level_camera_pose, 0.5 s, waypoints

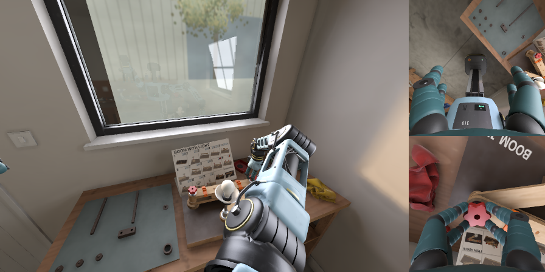R 286 570 608, 0 100 0, -78 0 -62, 26, tips 19 -21 131, 19 21 131, -19 21 131, -19 -20 131. L -343 123 104, 0 100 0, 46 0 89, 112, tips 19 66 131, 19 -66 131, -19 -66 131, -19 66 131. Base. Camera 1525, 0 44 90, 100 0 0
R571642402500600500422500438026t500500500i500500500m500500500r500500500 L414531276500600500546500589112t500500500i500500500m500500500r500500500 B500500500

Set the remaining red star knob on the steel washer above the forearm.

R571642402500600500401500484011t500509497i500487496m500487496r500512496
